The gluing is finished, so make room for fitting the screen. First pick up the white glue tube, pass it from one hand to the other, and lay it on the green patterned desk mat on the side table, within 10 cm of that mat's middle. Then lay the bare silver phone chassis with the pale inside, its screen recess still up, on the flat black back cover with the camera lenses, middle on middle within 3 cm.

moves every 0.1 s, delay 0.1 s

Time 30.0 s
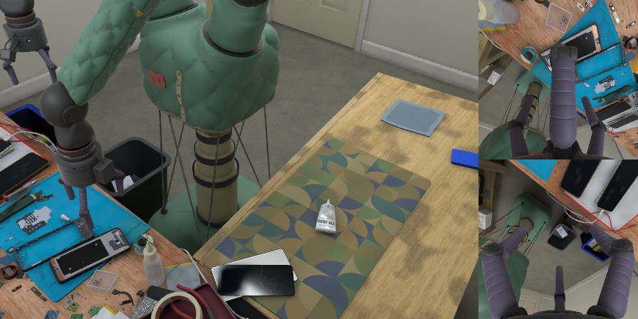C540 R380648497500600500410500456102e393525558 L431670407500600500419500442101e483556455

hold
hold
hold
hold
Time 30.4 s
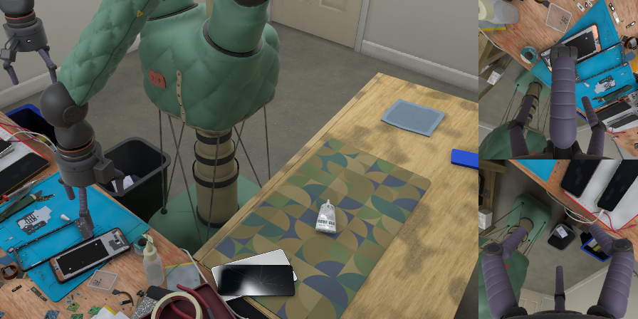C540 R380648497500600500410500456102e393525558 L431670407500600500419500442101e483556455

hold
hold
hold
hold
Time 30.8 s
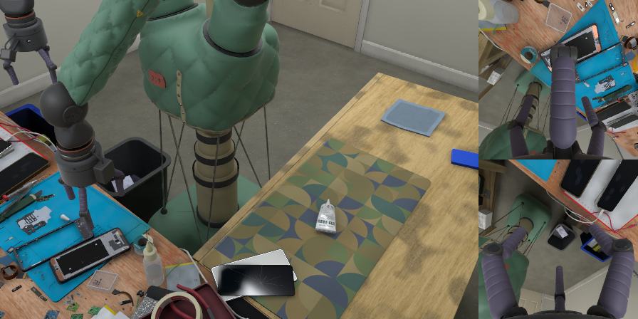C540 R380648497500600500410500456102e393525558 L431670407500600500419500442101e483556455

done
